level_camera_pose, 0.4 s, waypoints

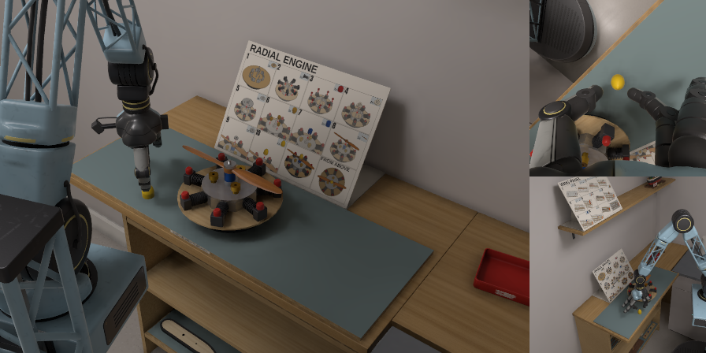R -273 868 1205, 0 100 0, -14 0 99, 41, tips 0 -37 175, 30 119 162, 0 27 177, -30 118 162. Base. Camera 1844, 1 59 81, 100 -1 0
R432717551500600500486500599041t500500500i500500500m500500500r500500500 B500500500

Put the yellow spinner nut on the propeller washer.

R432720551500600500486500599041t500503500i500505495m500502501r500506494
